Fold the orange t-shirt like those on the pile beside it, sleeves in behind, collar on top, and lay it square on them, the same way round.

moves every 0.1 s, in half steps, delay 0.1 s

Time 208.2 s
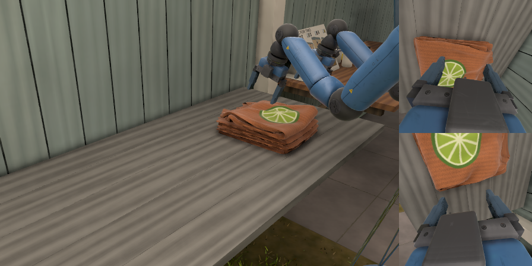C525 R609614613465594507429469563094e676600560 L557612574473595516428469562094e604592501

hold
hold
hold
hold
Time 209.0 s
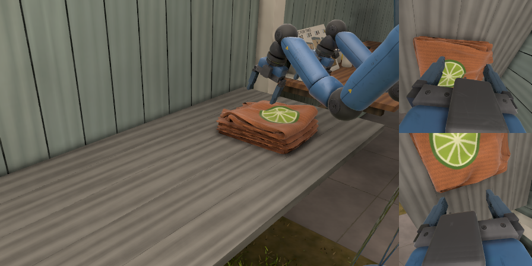C525 R608615613466594507432471567094e676600560 L556613574474595516428470562094e604592502

R498506486494524499500
R500504484494526499500
R498506486494528497500
R496508485494528497500
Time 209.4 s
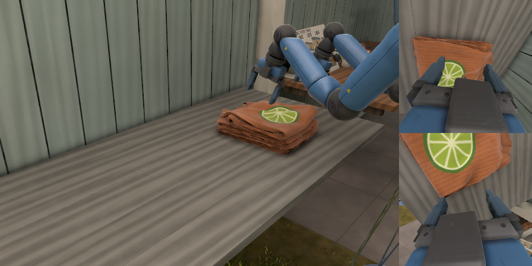C525 R607617611469595509446474580094e676601558 L555613575474595516428470562094e604592502

R496508485492530499500
R496508485492532499500
R496508483492534497500
R496508481492534497500
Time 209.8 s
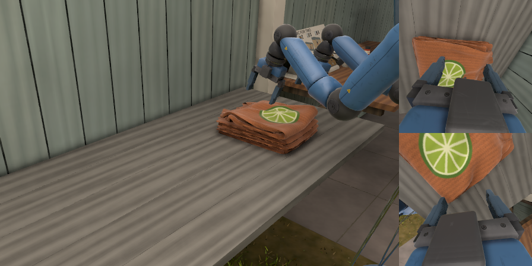C525 R605619607474596511468480593094e675601556 L555613575474595516428470562094e604592502

R496508481494534497500
R496510481492536497500
R496510481492536497500
R496508481492534499500
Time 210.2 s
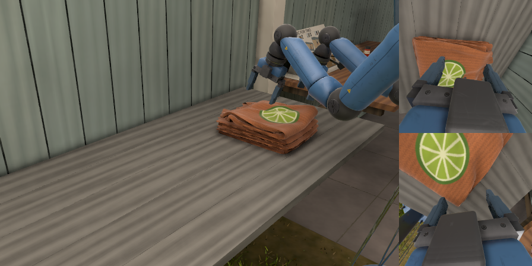C525 R605621604479597512491485599094e674601555 L556613575474595516428470562094e604592502

R496508481492534499500
R496508481492534497500
R496508481492534497500
R496510481492534499500
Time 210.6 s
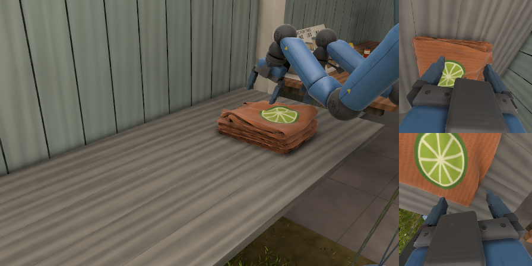C525 R604623599484598512521492597094e673601553 L555613575474595516428470562094e604592502

R496508483494532499500
R496508483494530497500
R496506483492528497500
R498506486494526499500
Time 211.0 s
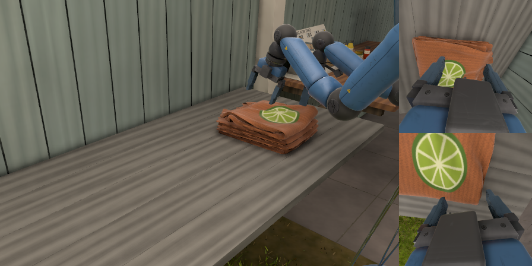C525 R603625596488599511541495591094e672601552 L555613575474595516428470562094e604592502

R498506488494524499500
R498506488494522499500
R498504488496520500500
R497504490496516498500
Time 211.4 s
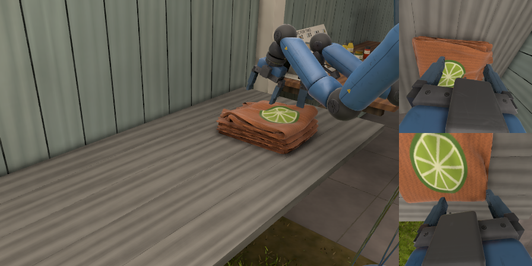C525 R602626592491599508560499580094e671601552 L555613575474595516428470562094e604592502

R499502494498510498500
hold
hold
hold
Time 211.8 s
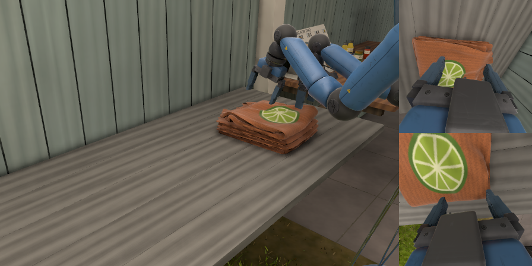C525 R602627591492599507564499576094e671601552 L555613575474595516428470562094e604592502

R500508500
R500518500
R500524500
R500526500
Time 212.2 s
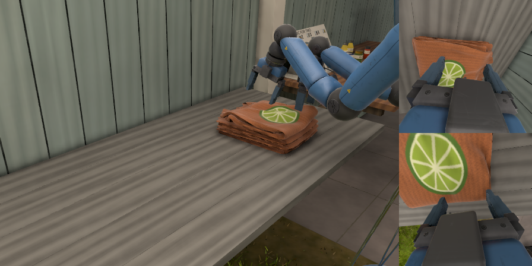C525 R602630591492599507564500577094e672601551 L555613575474595516428470562094e604592502

R502530498
R502532498
R500532500498498502500
R500530500
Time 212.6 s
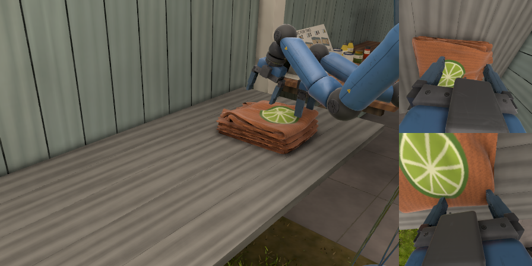C525 R602637591492599506564500577094e674602550 L555613575474595516428470562094e604592502

R500524500
R500520498
R500510498
hold
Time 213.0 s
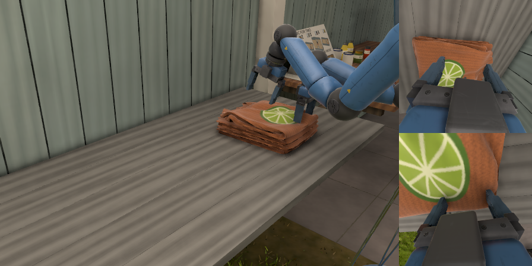C525 R602642591492599506564501577094e675603550 L555613575474595516428470562094e604592502

R500500500
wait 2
R500502500
R500504500
R500506500
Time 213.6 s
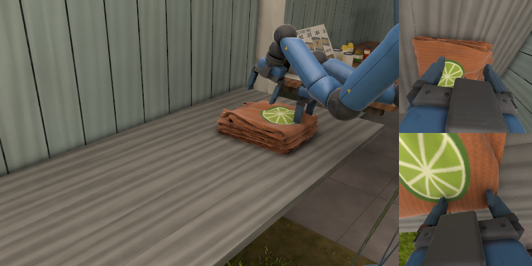C525 R602642591491599506564501577094e675603550 L555613575474595516428470562094e604592502

R500506500
hold
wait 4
R500502498
hold
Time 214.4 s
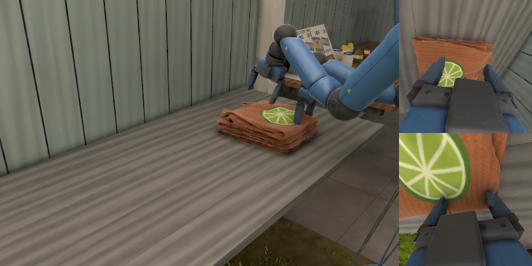C525 R602643591492599506564501577094e675603549 L555613575474595516428470562094e604592502

hold
hold
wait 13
R500488500502500502500
R500476500
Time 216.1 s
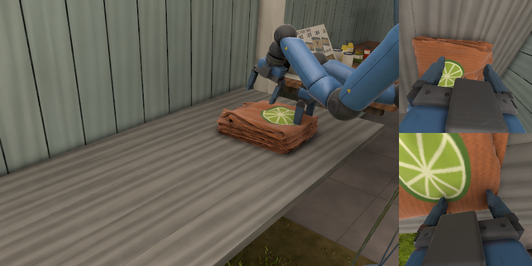C525 R602642591491599507564501577094e675603549 L555613575474595516428470562094e604592502

R500468500504500502500
R498464502503500504500
R500460500503500504500
R500458500505500507500
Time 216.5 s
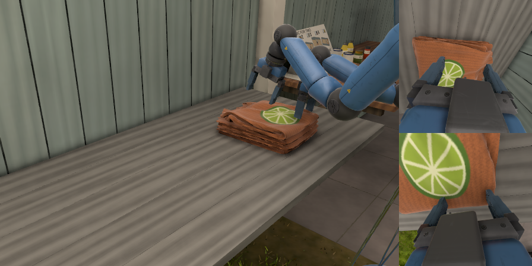C525 R602634591488599509564500577094e675603549 L555613575474595516428470562094e604592502

R500460500
R500462500503500504500
R498466502503500504500
R500474500
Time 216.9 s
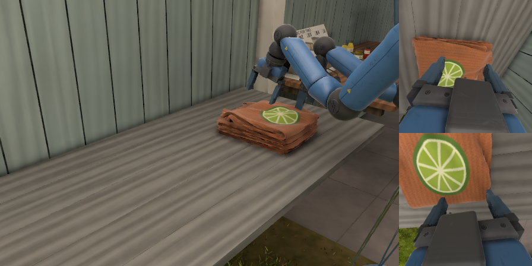C525 R602627591485598512564501577094e675603549 L555613575474595516428470562094e604592502

R500486500502500502500
hold
hold
hold
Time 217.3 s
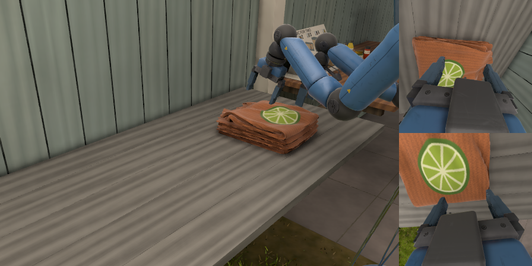C525 R602624591483598513564501577094e674602549 L555613575474595516428470562094e604592502

R500496500 L500496500
R500486500e498486500 L500486500e500486500
R500472500e500470500 L500472500e500472500
R500460498e500460500 L500460500e500460500
R502450498e496456501 L502450498e500456502
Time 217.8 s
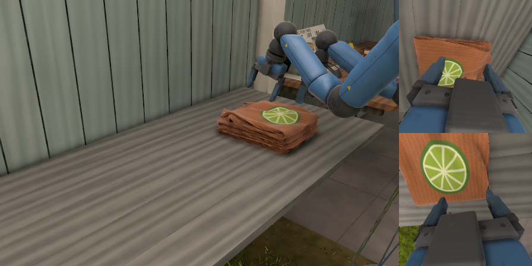C525 R602620592483598513564501577094e674597549 L555608575474595516428470562094e604587502

R502446500e496456503 L500446498e498456504
R500454500e498458502 L500454500e500458502
R500460500e500458500 L500460500e500460500
R500460500e500458500 L500460500e500460500
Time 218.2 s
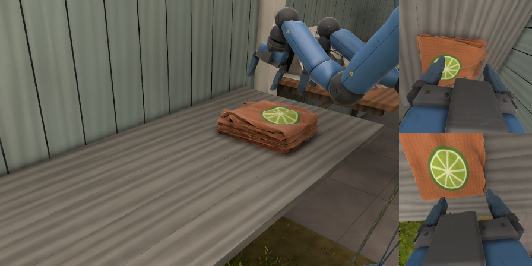C525 R602610591483598513564501577094e674590550 L555599575474595516428470562094e603580503

R500460500e500460500 L500460500e500460500
R500460500e498460500 L500460500e500460500
R500460498e500460500 L500460498e500460500
R500462500e500460500 L500462498e500460498
